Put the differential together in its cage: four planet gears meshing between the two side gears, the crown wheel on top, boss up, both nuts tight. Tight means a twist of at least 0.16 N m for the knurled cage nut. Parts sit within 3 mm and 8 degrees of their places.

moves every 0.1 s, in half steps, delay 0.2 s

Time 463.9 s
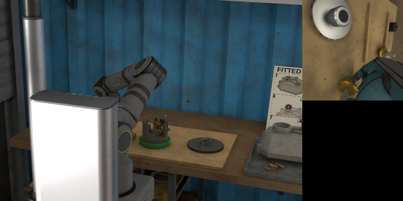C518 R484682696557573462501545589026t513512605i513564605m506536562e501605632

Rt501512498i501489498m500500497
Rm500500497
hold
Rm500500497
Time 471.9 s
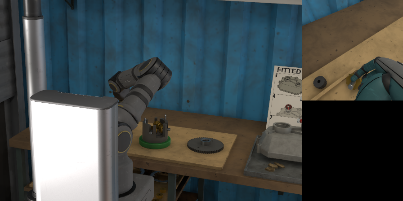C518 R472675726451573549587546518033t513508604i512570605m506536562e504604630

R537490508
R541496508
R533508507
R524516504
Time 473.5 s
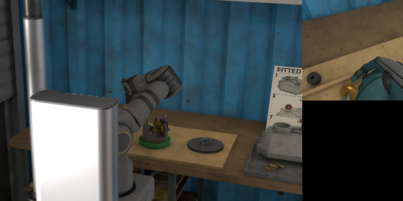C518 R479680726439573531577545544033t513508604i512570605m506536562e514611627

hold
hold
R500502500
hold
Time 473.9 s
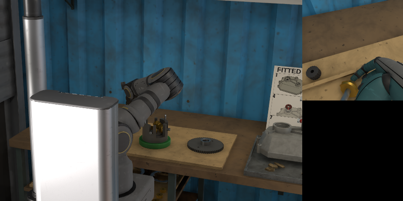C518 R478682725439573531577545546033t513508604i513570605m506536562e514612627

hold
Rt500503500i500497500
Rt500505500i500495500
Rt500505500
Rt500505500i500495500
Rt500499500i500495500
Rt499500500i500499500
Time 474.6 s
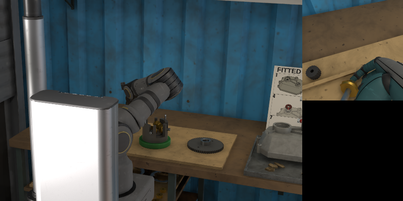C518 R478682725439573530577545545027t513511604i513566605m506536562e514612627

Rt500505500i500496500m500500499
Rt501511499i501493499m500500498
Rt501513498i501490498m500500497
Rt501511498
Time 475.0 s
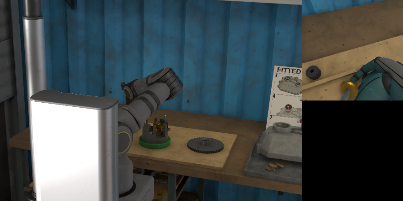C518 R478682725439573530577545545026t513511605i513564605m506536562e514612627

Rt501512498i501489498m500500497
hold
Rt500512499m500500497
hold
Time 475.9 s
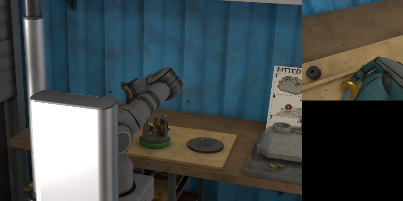C518 R478680725439573530577545545025t512513605i513564605m506536554e514611627

R523386457463530474500m500501499
R534382434455540465500
R548398410450548458500
R556422395450554454500
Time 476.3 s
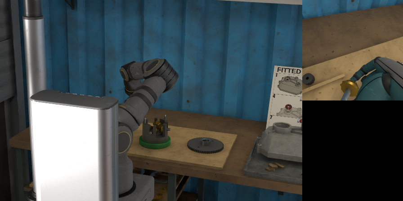C518 R483664719454585524588541524025t512513605i513564605m506537553e507602625

R564454388453558450500
R563476390459556449500
R550494411468546457500
R536500437479534468500
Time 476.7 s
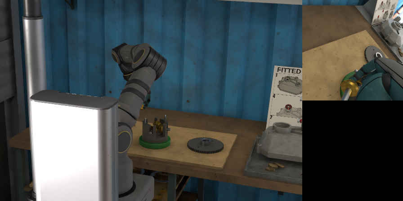C518 R493655700485598509597517485025t512513605i513564605m506537553e499594623

R522502465487520480500
R510500485493510491500
Rt502512498m500501500
hold
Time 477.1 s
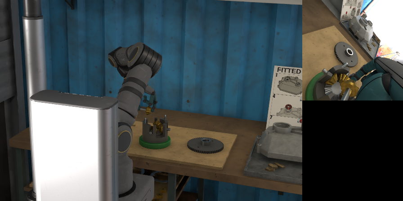C518 R498655692500600500595500469025t512513605i513564605m506537553e497593624

hold
R500512500498498498500
R500524498499498496500
R500540500499496494500
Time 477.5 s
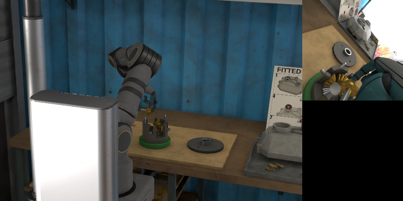C518 R499655692500600500595500469025t513513605i513564605m506538553e497594624

R500548500499498492500
R500550500
R500546500
R500542498e510518512
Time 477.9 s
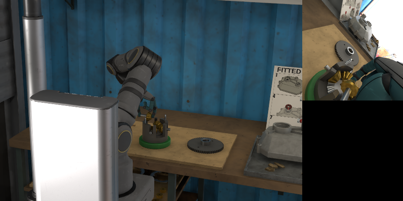C518 R498663692504600499595496470025t513513605i513564605m506538553e497596627

R500536498
R502528500
R502518500
hold
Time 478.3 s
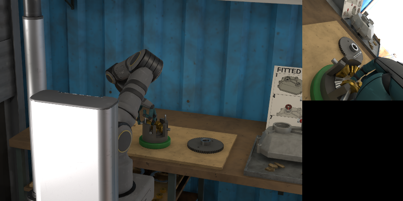C518 R498670691504600499595495470025t513513605i513564605m506538553e498599628

hold
hold
Rt500509499i500491499
R500500500t500503500i500497500
Rt500499500i500501500
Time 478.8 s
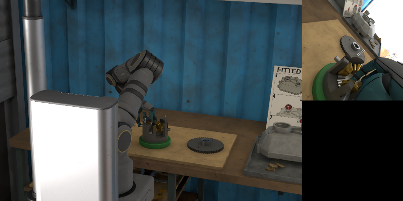C518 R498671692504600499595495470025t513513605i513564605m506538553e499599629

Rt500499500
R502500498t500498500i500502500
Rt500498500i500502500
Rt500496500i500505500m500500501
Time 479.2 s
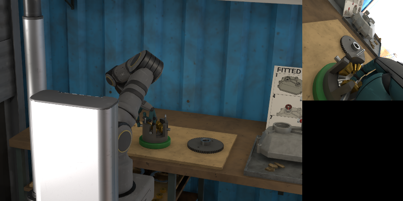C518 R498671692504600499595495470028t513511605i513565605m506538553e499599629

Rm500499504
Rm500500505
Rt499500500m500500505
R500498500m500500505
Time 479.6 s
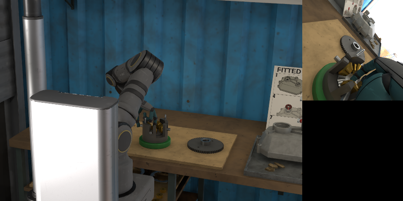C518 R499671691504600499595495470034t513508605i513570605m506537555e499599629

R500488500
R500476500m500499503
R502454500
R500436500
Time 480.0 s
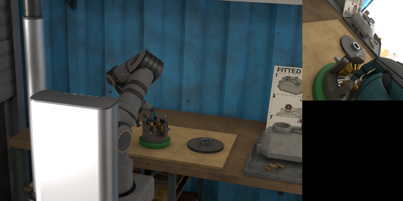C518 R498670692504600499595495470034t512508605i513570605m506537561e498599628

R486430502506500499500
R463436502515500494500
R426456505530502490500
R396476506543504486500
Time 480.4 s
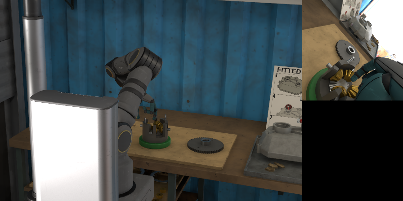C518 R497660692505600501595496470033t512508605i513570605m506537562e496594625

R377496510551504486500
R371512511553504486500
R375532511552502488500
R381552510552502488500e441530544
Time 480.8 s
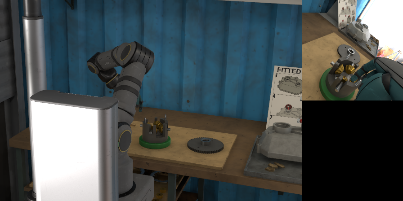C518 R480656694513596525594495467033t512508605i513570605m506537562e487591626

R400570507550502487500
R418580504548504489500
R447570502538502492500
R469552501525502496500
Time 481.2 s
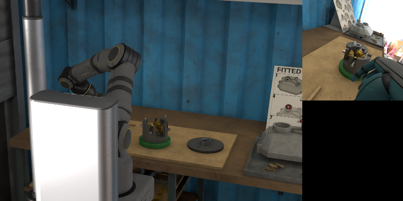C518 R460665697522582552594498465033t512508605i513570605m506537562e477597634

R488528500512500498500
hold
hold
hold
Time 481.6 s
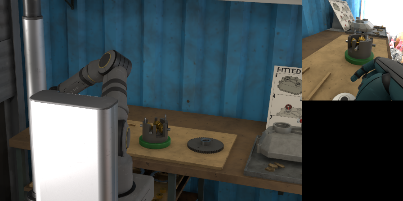C518 R454673698525573564593500464033t512508605i513570605m506537562e473601637

R504512503500500500500t500502500i500497500
R505524505t500504500i500495500
R505536507i500495500
R505540507t500504500
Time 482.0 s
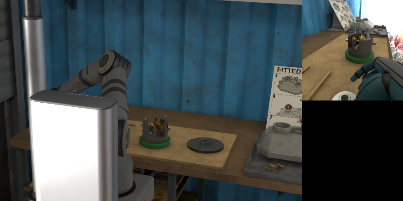C518 R455675698525573564593500464031t512509605i513568605m506537562e473602638

R505534505t500501500i500498500
R503522505t501506499i501494499m500500499
Rt500500499i500499500m500500501
R502504500t500505500i500496500m499500500
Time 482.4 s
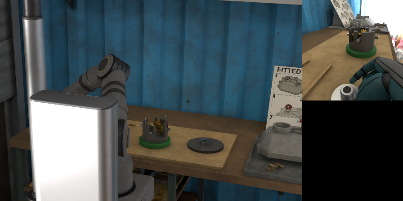C518 R455681699525573564593500464025t513513605i513564605m506537562e472606640

Rt500499500i500503500m500500501
Ri500502500
hold
Rt500503500i500498500
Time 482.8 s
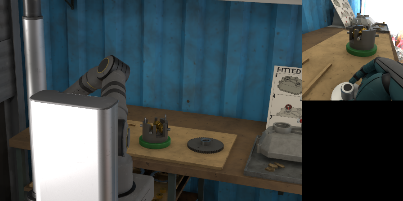C518 R455682699525573564593500464023t513515604i513564605m505537562e472606640

Rt500509500i500491500
Rt500511500i500489500
Rt500503500i500498500
Rt501507499i501494499m500500498
Rt501510497i502490497m500500497
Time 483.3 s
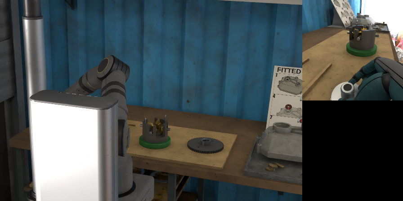C518 R455682699525573564593500464012t513523604i513557605m506537562e472606640

Rt501513497i502487497
R502498500m500500497
Rm500500497
hold
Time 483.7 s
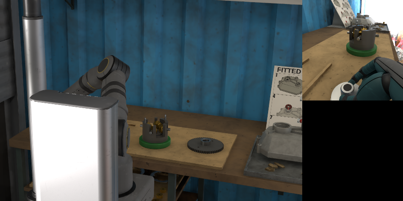C518 R455682699525573564593500464009t513525604i514555605m506537560e472606640

Ri501488496m500500497
hold
hold
R502486498m500500498
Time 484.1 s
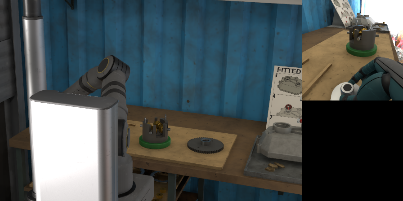C518 R455682699525573564593500464009t513525604i513555605m506537556e472606640

R506470499
R517436496500504500500
R531406493500508500500m500501498
R556384488500510500500e540434448
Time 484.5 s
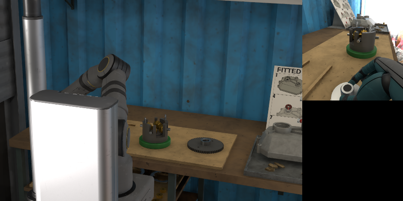C518 R456677699525573564593500464009t512524604i513555605m506537554e473603638

R580382482500512500500
R605398478500512500500
R619420474500514500500t502512497
R634446472500514500500
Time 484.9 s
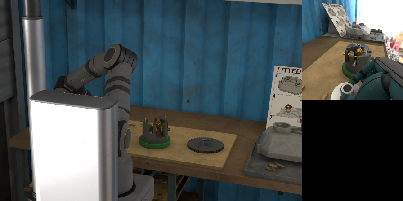C518 R468658696529573562591500458009t512524604i513555605m506538552e480591628

R640464469500514500500
R640482469500514498500
R630494471500514498500
R603502477
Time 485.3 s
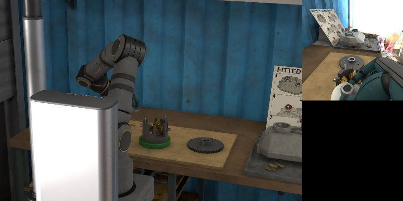C518 R491651691533573560587500451009t513524604i513555605m506538552e486582614

R573504485500508500500
R540502490
hold
hold
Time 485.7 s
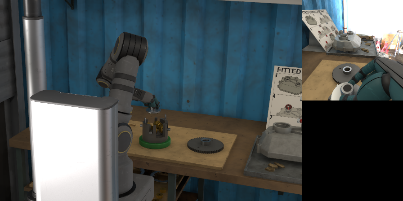C518 R506651688537573558584500446009t513524604i513555605m506538552e487580609

hold
R500510500
R500522500502500502500
R500538500504500503500e517514519
R502546500504500503500
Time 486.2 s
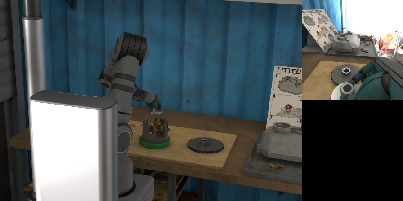C518 R506652687537573558584500446009t513524604i513555605m506538552e488581609

R502546500
R500540500
R500528500t503512496i501489497
R502518498
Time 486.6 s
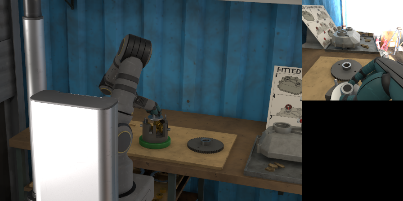C518 R506660688536572559584502446009t513524604i513555605m506538552e491584613

hold
R500502500
hold
hold
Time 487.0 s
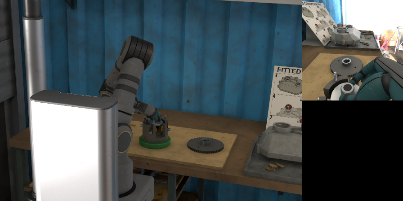C518 R507663688536572559584502446009t514525604i513555605m506538552e492585615

hold
Rt501509498i502491498
Rt500503499i500497499
Rt500499500i500501500
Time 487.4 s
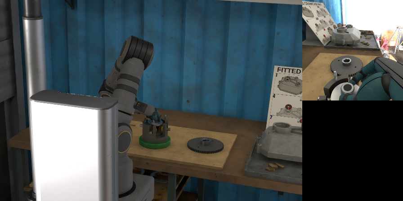C518 R506663688536572559584502446009t514525604i513555605m506538552e492585615

Rt500499500
Rt500498500i500502500
Rt501498500i500502500
Rt501494500i500506500m500500502
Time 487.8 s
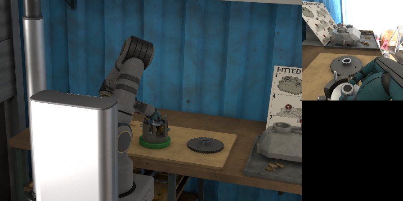C518 R506663688536572559584502446012t513523604i512557605m506538552e491585615

Rt500493500m500499505
Rm500498506
Rt499497500i500502500m500499506
R502498500m499500505
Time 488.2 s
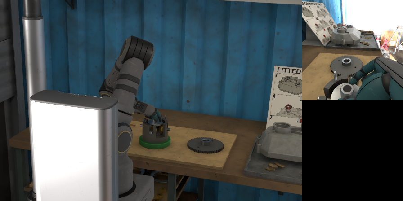C518 R506663688536572559584502446021t513516604i512562605m506537557e491585615

R502482500
R502462500m500500502
R500450500
R502448498m500500501
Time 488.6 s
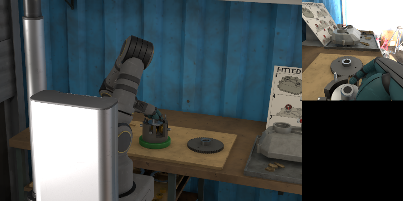C518 R506661688536572559584502446022t513515604i512563605m505536561e491584613

R502464500
hold
hold
hold
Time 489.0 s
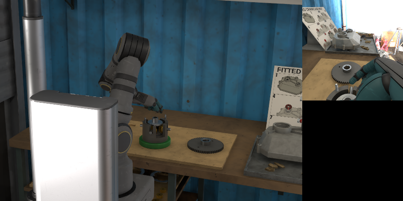C518 R506654688536572559584502446022t513515604i512563605m505536562e488581609

hold
Rt500499501i500501501m500500501
Rt500494501i501508501m500501510
Rt500485501i503516501m499511528
Rt500479499i506521499m498537540
Rt500480498m500549532
Ri505510498m501539515
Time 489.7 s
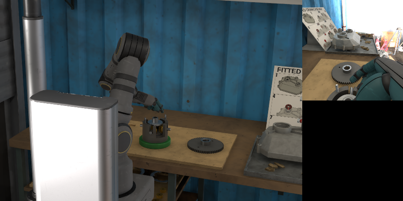C518 R506654688536572559584502446039t513506606i514575607m504540582e488581609

Rm502523502
Rm501510499
hold
hold
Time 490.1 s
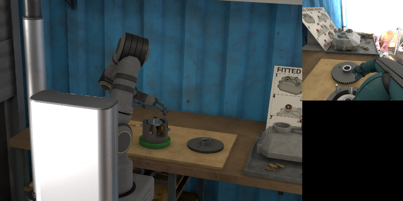C518 R506654688536572559584502446081t513490603i520588605m505586606e488581609

R512498498491488495500t500505501i500494501m500494500
R527494498480476487500t500510501i500489501m500488500
R547492497465456476500t500514501i500489500m500488500
R561490495454438471500t500513500i500493499m500488500
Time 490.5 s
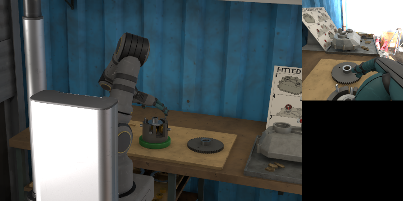C518 R507654688535573558586499449081t513492604i520585606m505586605e488580608

R576492493446424467500t500510500i500493499m500495500
R584494493444418467500t500505500i500496500m500495500
R588500493446414469500i500496500m500496500
R588504493447412474500t500505500i500499500m500497500
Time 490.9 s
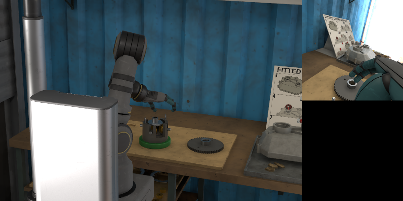C518 R518653687529583549596475487054t513507605i520573605m505574605e485577600

R590512494451410478500t500501500i500498500
R588518493452408483500t500504500i500498500m500498500
R586526493455406487500t500498500i500499500m500499500
R582534492457404491500
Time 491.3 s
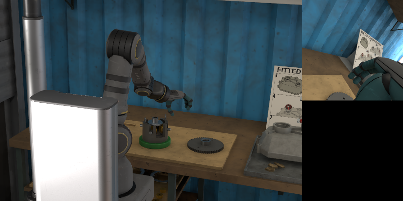C518 R533654685520592534582465545048t513510605i520571605m505571605e484576594

R576544493460402494500m500501500
R569556496462400498500
R561566497465400503500
R551574498469406507500
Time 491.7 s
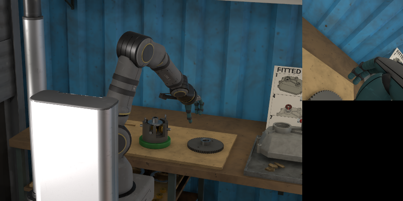C518 R546661683511598518540480589049t513509605i520570605m505570605e498580596

R535568495474422508500
R523554497483442507500
R510530498491466505500
hold
